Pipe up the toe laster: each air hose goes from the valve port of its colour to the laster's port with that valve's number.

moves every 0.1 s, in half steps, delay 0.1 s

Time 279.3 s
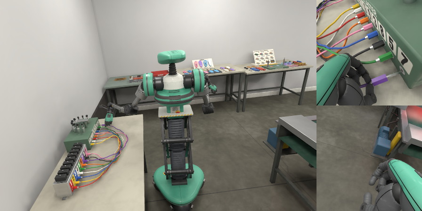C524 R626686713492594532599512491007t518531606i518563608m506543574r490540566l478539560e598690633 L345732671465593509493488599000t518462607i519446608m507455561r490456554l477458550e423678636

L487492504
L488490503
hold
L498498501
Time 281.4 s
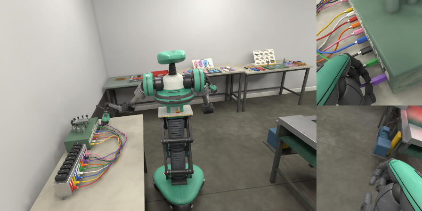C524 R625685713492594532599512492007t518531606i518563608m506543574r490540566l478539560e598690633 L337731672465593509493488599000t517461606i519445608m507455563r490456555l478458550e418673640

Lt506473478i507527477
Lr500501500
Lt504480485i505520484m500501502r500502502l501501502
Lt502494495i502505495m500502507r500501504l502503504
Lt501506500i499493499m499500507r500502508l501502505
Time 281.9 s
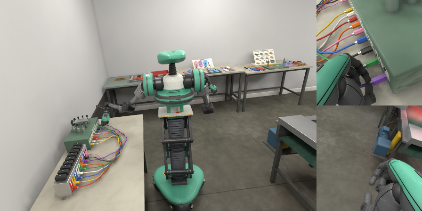C524 R626685713492594532599512492007t518531606i518563608m506543574r490540566l478539560e598690633 L337731672465593509493488599000t517462606i519445608m507456565r490458558l479459552e418673640

Lt501508502i499491500m499500506r500501505l501502507
Lt500508502i498491500m500500506
Lt499504501i498493501m500501504r500500502l500500504
Lt500500499m500500502r500500502
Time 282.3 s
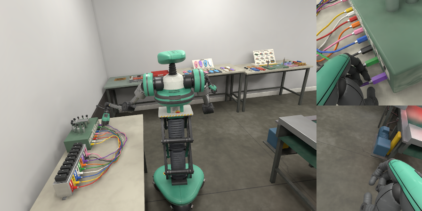C524 R626686713492594532599512491007t518531606i518563608m506543574r490540566l478539560e598690633 L338731672465593509493488599008t518470607i518438607m506456573r490459563l479461559e418673640

L501498497t500499499i499496501m500500501r500500502
L505482497
L513464498r500501501
L529448501i500500501
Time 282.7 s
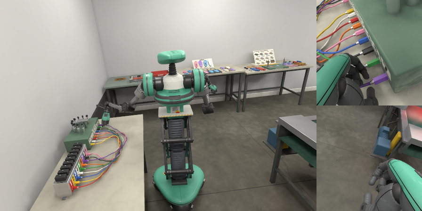C524 R626685713492594532599512492007t518531606i518563608m506543574r490540566l478539560e598690633 L339727672465593509493488599008t518469606i517434608m506456574r490459565l479461560e418674638

L544440503i500502500
L544452503i500503500
L537468502
L533476504e520516495
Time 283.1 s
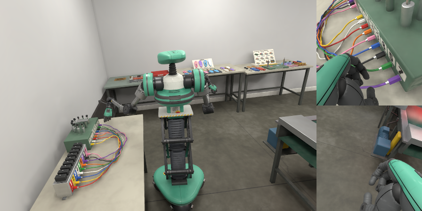C524 R626686713491594532599512491007t518531606i518563608m506543574r490540566l478539560e598690633 L348717672465593509493488599007t518469606i518436608m506456574r490460566l479461560e422677633

L534474506500500500500i500501500e558534539
L549470510e599546572
L571466508e613538579
L579466507498500501500e608526568
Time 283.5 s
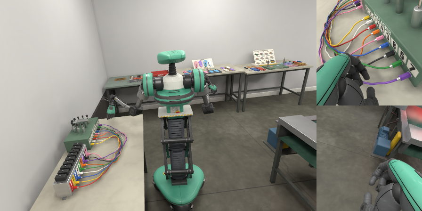C524 R626685713492594532599512491007t518531606i518563608m506543574r490540566l478539560e598690633 L358711673465593510493487599007t518469606i518437608m506456574r490460566l479461560e439685645

L576470506e595514554
L558478505e568506536
L537486504e543500521
L519494502e522500509
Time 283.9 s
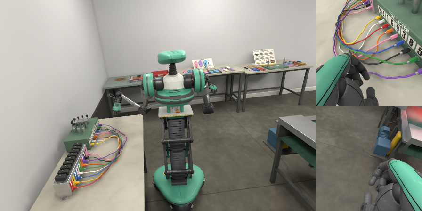C524 R626686713492594532599512491007t518531606i518563608m506543574r490540566l478539560e598690633 L371706674465593509493487599007t518469606i518437608m506456574r490460566l479461560e455687653

hold
L501500502
hold
hold
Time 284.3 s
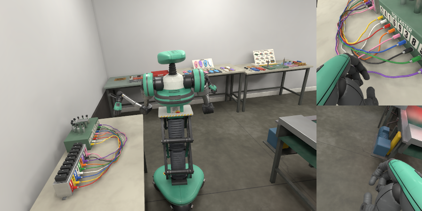C524 R626686713492594532599512491007t518531606i518563608m506543574r490540566l478539560e598690633 L372706674465593509493488599007t518469606i518437608m506456574r490460566l479461560e456687653

hold
hold
hold
hold
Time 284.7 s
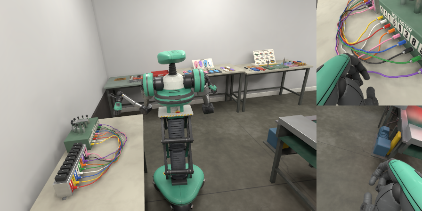C524 R626686713492594532599512491007t518531606i518563608m506543574r490540566l478539560e598690633 L372706674465593509493488599007t518469606i518437608m506456574r490460566l479461560e456687653

hold
hold
hold
hold
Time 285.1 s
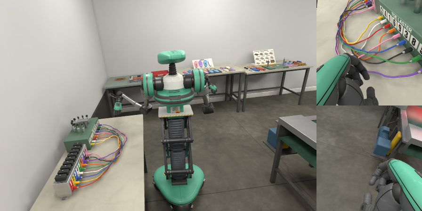C524 R626686713491594532599512491007t518531606i518563608m506543574r490540566l478539560e598690633 L372706674465593509493488599007t518469606i518437608m506456574r490460566l479461560e456687653

done
